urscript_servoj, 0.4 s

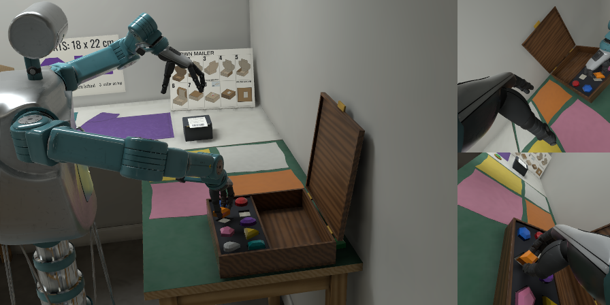R joints 96 43 -118 96 88 -27 1, 508 -151 100, -1 0 -100, 60 80 0, 25, tips 14 28 124, 21 67 126, 4 68 126. L joints 99 37 -62 115 73 -98 58, 460 119 395, 0 0 -100, -97 24 0, 96, tips 15 12 123, 21 -106 124, 4 -106 125. Torso joints 369. Base. Camera 233 -1500 899, 20 89 -41, 97 -24 -5
servoj([1.6755, 0.7486, -2.0515, 1.6789, 1.5361, -0.4632, 0.0094]) # right
rq_move(190) # right
set_thumb([0.014, 0.028, 0.124]) # right
set_index([0.021, 0.067, 0.126]) # right
set_middle([0.004, 0.068, 0.126]) # right
servoj([1.7308, 0.6459, -1.0868, 2.0078, 1.2692, -1.7174, 1.0163]) # left
rq_move(0) # left
set_thumb([0.015, 0.012, 0.123]) # left
set_index([0.021, -0.106, 0.124]) # left
set_middle([0.004, -0.106, 0.125]) # left
set_torso([0.369])
set_base([0.000, 0.000, 0.0000])

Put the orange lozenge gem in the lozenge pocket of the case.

servoj([1.6486, 0.7139, -2.0522, 1.6368, 1.5000, -0.4408, 0.0491]) # right
rq_move(230) # right
set_thumb([0.015, 0.038, 0.122]) # right
set_index([0.020, 0.059, 0.124]) # right
set_middle([0.005, 0.064, 0.125]) # right
